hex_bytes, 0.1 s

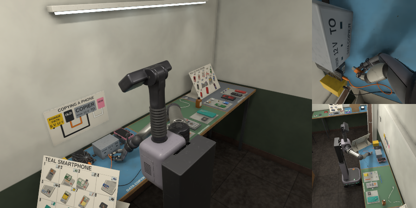R -330 863 1034, -98 1 -22, 1 100 0, 3, tips 12 29 104, 20 45 105, 5 46 105, -9 36 47. Base. Camera 917, -2 44 90, 100 5 0

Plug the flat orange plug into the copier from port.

83A80F82D7E6800811FFF80080D7FA800800800800800800800800800800800800
